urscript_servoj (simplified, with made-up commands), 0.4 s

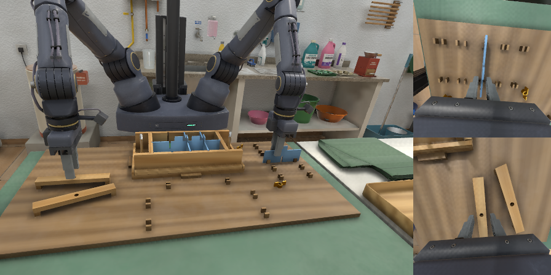R joints 18 37 10 93 -34 51 -79, 497 -304 63, 0 0 -100, 100 1 0, 36. L joints 11 30 -2 106 -28 43 98, 438 302 60, 0 0 -100, 100 0 0, 17. Torso joints 539. Base. Camera 1114 -108 452, -87 22 -43, 21 98 7
right: servoj([0.3129, 0.6487, 0.1752, 1.6262, -0.5908, 0.8929, -1.3738])
right: rq_move(171)
left: servoj([0.1838, 0.5274, -0.0398, 1.8517, -0.4862, 0.7478, 1.7141])
left: rq_move(216)
set_torso([0.539])
set_base([0.000, 0.000, 0.0000])

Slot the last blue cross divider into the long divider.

left: servoj([0.1837, 0.5279, -0.0403, 1.8533, -0.4869, 0.7465, 1.7148])
left: rq_move(255)
